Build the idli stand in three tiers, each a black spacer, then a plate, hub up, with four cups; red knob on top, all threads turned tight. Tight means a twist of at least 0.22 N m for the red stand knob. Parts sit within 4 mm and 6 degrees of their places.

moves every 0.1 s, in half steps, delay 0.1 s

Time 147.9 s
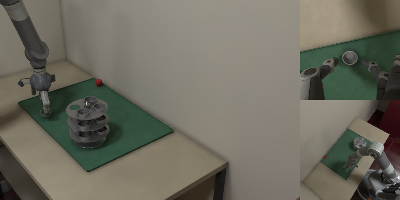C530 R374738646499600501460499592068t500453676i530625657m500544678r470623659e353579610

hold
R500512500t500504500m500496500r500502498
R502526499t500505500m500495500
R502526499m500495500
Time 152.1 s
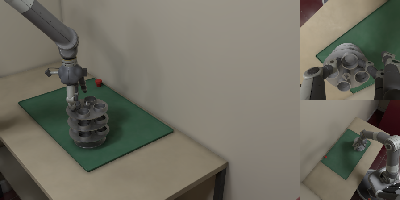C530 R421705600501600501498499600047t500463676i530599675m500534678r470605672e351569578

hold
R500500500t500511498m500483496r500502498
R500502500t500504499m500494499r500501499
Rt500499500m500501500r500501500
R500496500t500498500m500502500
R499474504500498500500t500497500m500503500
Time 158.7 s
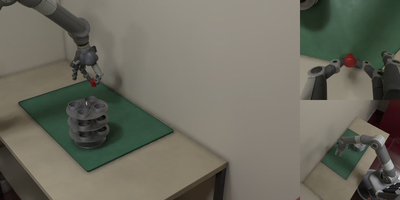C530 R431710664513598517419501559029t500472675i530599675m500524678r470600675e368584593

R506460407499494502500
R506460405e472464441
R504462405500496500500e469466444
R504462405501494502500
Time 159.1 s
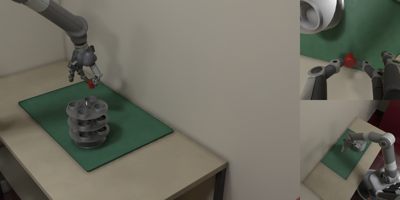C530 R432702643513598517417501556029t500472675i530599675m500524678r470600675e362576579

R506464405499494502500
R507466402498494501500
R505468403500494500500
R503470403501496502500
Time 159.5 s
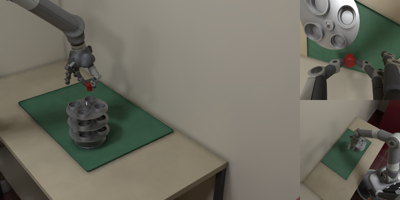C530 R433694621511598518414500552029t500472675i530599675m500524678r470600675e355571567

R507474402499496502500
R505484411498494501500
R503494424500496500500
R501506448500498500500
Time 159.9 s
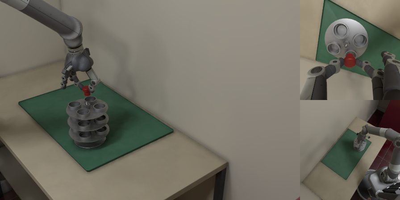C530 R433690602510598518413500549029t500472675i530599675m500524678r470600675e349569558

R504514470
R503512489
hold
R498500501
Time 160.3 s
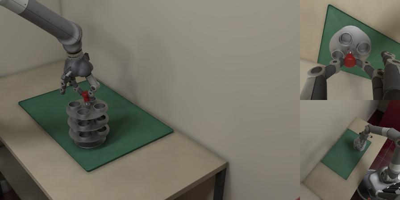C530 R434692598510598518412500548029t500472675i530599675m500524678r470600675e350569556

hold
hold
R498502501
R496504501
R498512501
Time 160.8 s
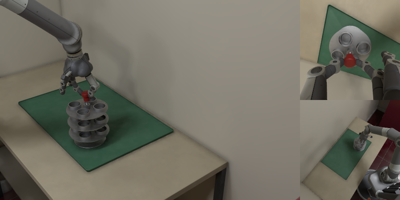C530 R434693598510598518412500548029t500472675i530599675m500524678r470600675e350569557

R500518500
R500518500
R500512500
R500506500
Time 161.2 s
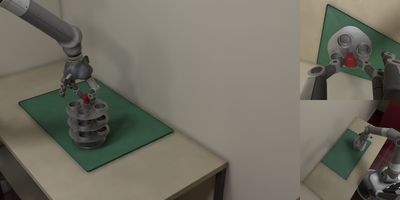C530 R433696598510598518413500548029t500472675i530599675m500524678r470600675e352570556

R498502501
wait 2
Rt500515495m500476491
R498500501t500501500m500499500
Rt500499500m500501500
R500500500498500501500t500498500m500503500
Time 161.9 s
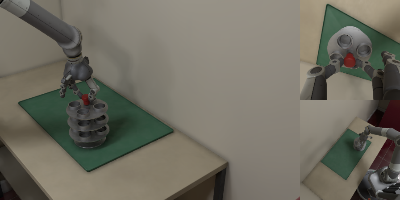C530 R433696598510598518413500548032t500470675i530599675m500525678r470600675e352570556

R501500502495502504500t500497500m500503500
R501500502491508505500t500497500m500503500
R501500504488512508500
R503498503484514511500i500502499m500502500r500502499
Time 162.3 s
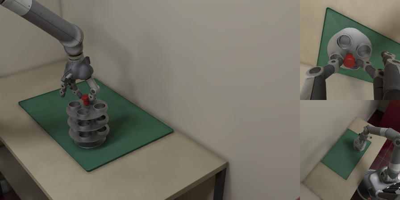C530 R433696598507599512415500553038t500467676i530599675m500529678r470600675e353571560

R505500503484514511500i500513492m500503500r500513492
R505500503486512508500i500515491r500515491
R501498502489508505500i500514491m500502500r500514491
R498498501493506504500t500499500i500511492r500511492
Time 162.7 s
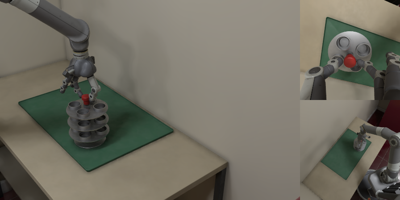C530 R434696599501600501420500560042t500466676i530614666m500531678r470614666e357572565

Ri500507494m500501500r500507494
Ri500506495r500505496
Ri500505496r500505496
R500500500
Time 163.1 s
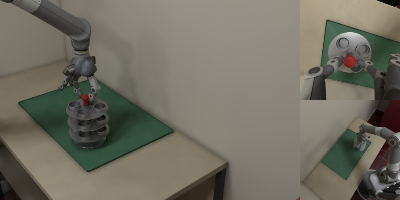C530 R434696598500600500421500561043t500466676i530620661m500532678r470620661e357573566

R500500500500498500500t500504500i500505496m500496500r500505496
R500500500500492500500m500495500
R500500500500488500500t500504500
R500500500500488500500t500504500m500495500
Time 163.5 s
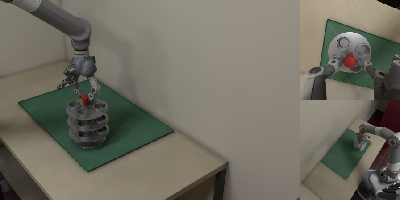C530 R434696598500600500418500557036t500469676i530623658m500528678r470623658e358573566

Rt500504500m500495500
R500500500500514500500t500499500m500499500
R500500500500536500500t500510497i500500499m500484495r500500499
R500500500500560500500t500521492i500497503m500468486r500497503
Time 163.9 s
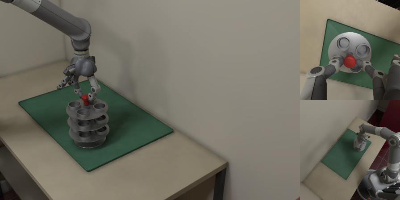C530 R434696598500600500424500565032t500470676i530622659m500526678r470622659e357573566

R500500500500578500500t500530488i500493505m500457478r500493506
R500500500500592500500t500528488i500492506r500492506
R500500500500600500500t500529488i500492506m500457478r500492506
R500500500500606500500i500492505r500493505
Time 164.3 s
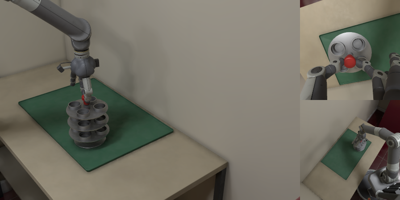C530 R434696599500600500482500598029t500472675i530613666m500524677r470613667e356572571

R500500500500608500500i500492505r500493505
R500502500500608500500i500492505
R500502500500608500500i500492505r500497502
R499500498500608500500i500493504r500500499
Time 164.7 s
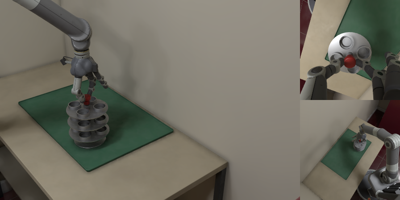C530 R434696599500600500560500580028t500473675i530604672m500524677r470607671e355571577

R499502498500608500500
R498502499500608500500r500499501
R498500499500608500500i500498501r500493504
R498502499501608502500r500494504
